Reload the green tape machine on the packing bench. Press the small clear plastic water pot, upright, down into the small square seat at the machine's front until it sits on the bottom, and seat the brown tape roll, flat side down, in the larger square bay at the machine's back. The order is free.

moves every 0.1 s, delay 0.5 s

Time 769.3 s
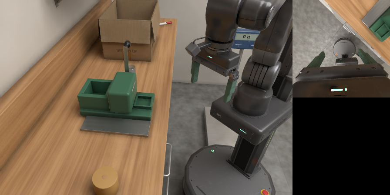C538 R543597387500600500440500580110e609514447

hold
R496502498
R489505495500499500500
R479510489500496500500
R469514484500492500500
R463516480500487500500
R462517480500484500500
R462517481499482500500
R462516481499481501500
R462516481500481501500
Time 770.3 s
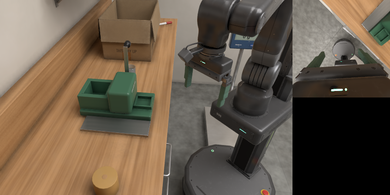C538 R534601383500600500435500576110e602515439

R463516481500482501500
R463517481500482500500
R463516482499482500500
R462517482499482501500
R463517482500481501500
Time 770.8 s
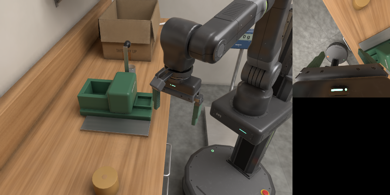C538 R513610372500600500413500550110e584522422

R464518482500481501500
R464520483499482501500
R464521483499482500500
R465522483500482500500
R467526484500483501500
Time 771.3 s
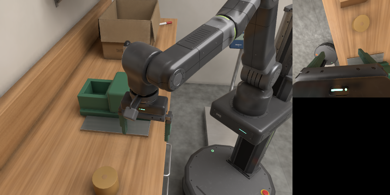C538 R492620362501600500401500517110e567534409

R471530486500486501500
R479528490499491501500
R489522494499496500500
R496512498
R499505500
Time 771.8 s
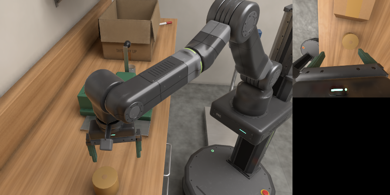C538 R472632352501600500401501483110e550553398

R500500501500500501500
R501499501
R502499500500500500495
R501504501
R501512503
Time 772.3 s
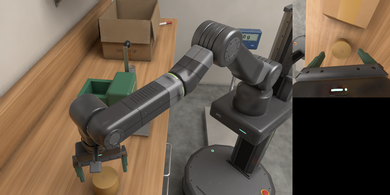C538 R465643349501600500403501475110e544562394

R501517503
R501518502500500500495
R501513501
R500506501500500501495
hold
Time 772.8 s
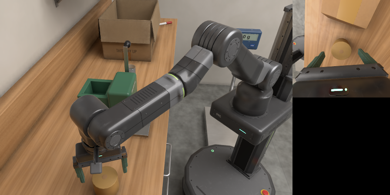C538 R466645349500600500403500475105e544563394

R501499501500500500495
R501499500
R501499500500500500495
hold
R501499501500500500495
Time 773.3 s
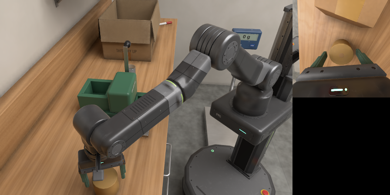C538 R465651350500600500403500475090e543564393

hold
R501499501499500500495
hold
R501499501500500500495
hold
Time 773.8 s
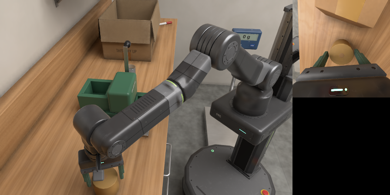C538 R466651350500600500403500475080e543564393

R500499500500500500495
R500499500500500500504
hold
R501499501
hold
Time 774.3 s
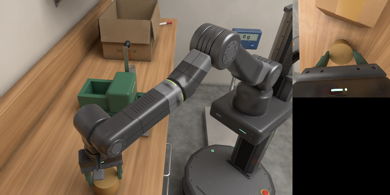C538 R466651350500600500403500475075e543564393

hold
hold
hold
R502498502
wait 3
R499492503
R498485508
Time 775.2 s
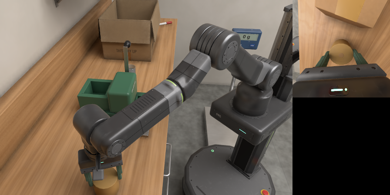C538 R466651350500600500403500475075e543564393

R494478517500499500500
R490474526500498500500
R486472535500496500500
R484473540500495500500
R483475543500494500500
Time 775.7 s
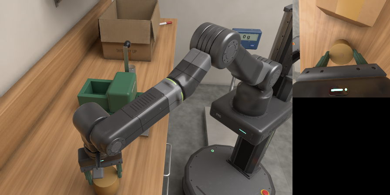C538 R465648351500600500403500475075e543563394

R484477544500494500500
R484478544500494501500
R485478545500494501500
R485480546500495500500
R486481546500495500500
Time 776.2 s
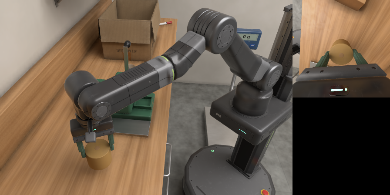C538 R456634372501600500406500466075e541556405

R487483546501494500500
R488483547501494500500
R489484548500494500500
R491485549500494500500
R494487550500494501500
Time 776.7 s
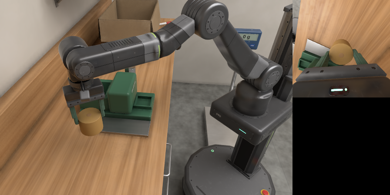C538 R448623397500600499410500456075e538552418

R497491550500494501500
R500495550500495500500
R503500549501495500500
R506506544501496500500
R508511536500497500500
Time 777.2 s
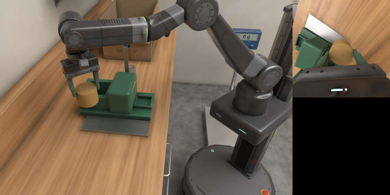C538 R443617421500600500415500447075e535550430

R507515523
R504514511
R502507503
hold
R502498500
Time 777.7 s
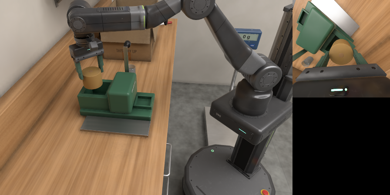C538 R444619446500600500420500440075e536547442

hold
hold
hold
R502498499
R502498498
hold
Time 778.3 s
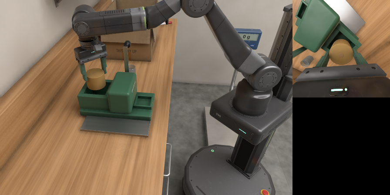C538 R445623449500600500420500440075e536547443

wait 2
R502503500
R502509500
R502518500
R502525500
R502527500
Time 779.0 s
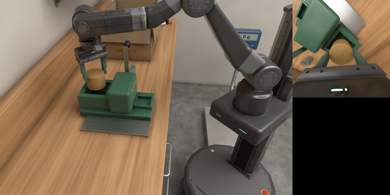C538 R445623448500600500420500440075e536546443

R502526500
R501520500
R501515500
R502509499
R502505499
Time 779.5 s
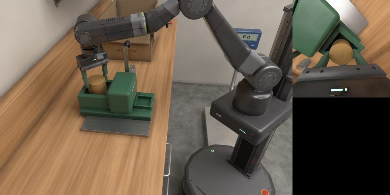C538 R445634448501600500420500440075e534549442

R502501500
hold
R501498500
hold
R501499500500500500510
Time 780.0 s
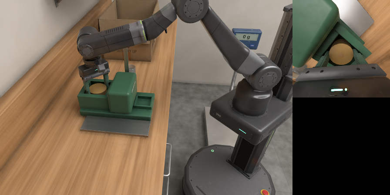C538 R445642448500600500420500440075e532551442

R502499500500500500507
hold
hold
R501498500
R501491500
R501482500
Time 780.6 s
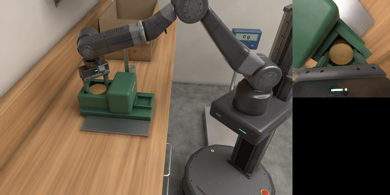C538 R445642448501600500420500440083e532551442

R501470503
R500463508500502500503
R499466521499508500500
R498475533498513499500
R499484538498516499500
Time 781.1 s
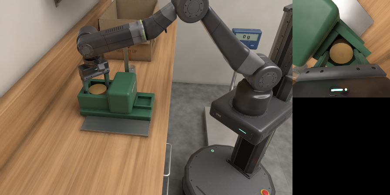C538 R445639448501600500420500440082e533550442

R501490537498517499500
R503493536498518499500
R505495536498518499500
R508497536498517499500
R511499535498517500500
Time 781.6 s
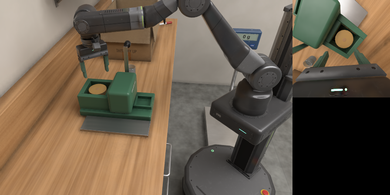C538 R444624463501600497410500457085e534548449

R515501534497518500500
R519503532497518500500
R522506529498517500500
R525507526498517500500
R527509524498518500500
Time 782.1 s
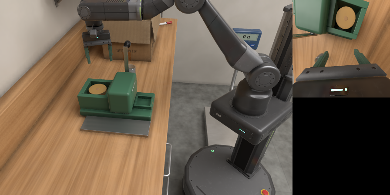C538 R447622481501600493401500486085e535548460

R528510522498518500500
R529513518497518501500
R530516516497517501500
R529520514498515501500
R526524512499513501500
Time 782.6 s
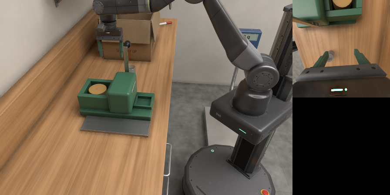C538 R460627498497599487403500523085e542542468

R518522507500508500500
R510517503500503500500
R504510500
R502503500500500500500
hold
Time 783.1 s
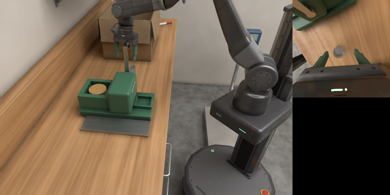C538 R475638506491598485413500549085e551536473

hold
R501505499500500500494
R501512499
R501518499
R501521500
R501519500500500500494
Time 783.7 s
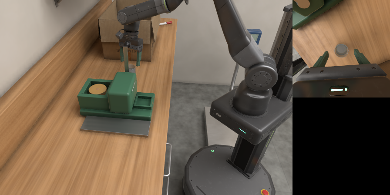C538 R476642506491598485414500551085e550536474

R501514500
R501507499500500500494
hold
hold
R501499500500500501494
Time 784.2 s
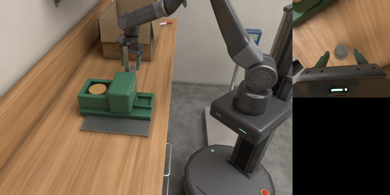C538 R476650506492598485414500550073e546540475

hold
R501499500500500500494
hold
R501500499500500500494
hold
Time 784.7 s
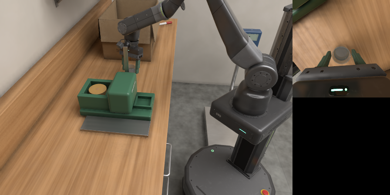C538 R476653506492598485414501551061e546541475

hold
hold
R503493499500500500494
R507485497500501500500
R515478491500505500500
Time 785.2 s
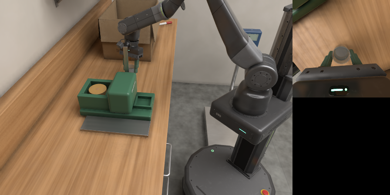C538 R476653506491598485414500551054e546541475

R523475484500509500500
R529477478500513500500
R532480474500516500500
R532483470500518500500
R530485466500519500500
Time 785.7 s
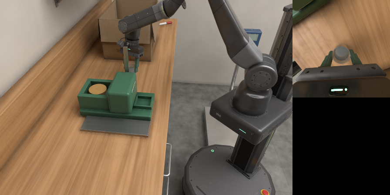C538 R479648504491598485415500553053e550537473

R525486462500519499500
R520487460500518499500
R514488457500518500500
R508489456500518500500
R501490455499519500500
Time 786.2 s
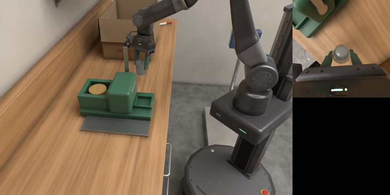C538 R493639491487598488433500574053e569524463

R496492454499519500500
R492495454500518500500
R489499455500518500500
R488506460499515500500
R488512467499511500500
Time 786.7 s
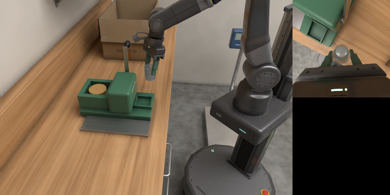C538 R501632469484599494462500592053e582518452

R492515480499506501500
R496514491
R500508498500501500500
hold
R501500500
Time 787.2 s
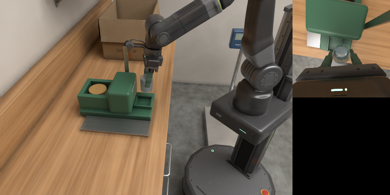C538 R494634444483599499494500600053e578520444

R501499500
hold
hold
hold
hold
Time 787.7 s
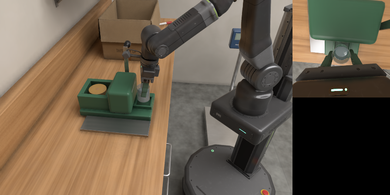C538 R493638442483599499496500600053e575521443

R501502500
R501506501
R501509501
R501510500
R502510500
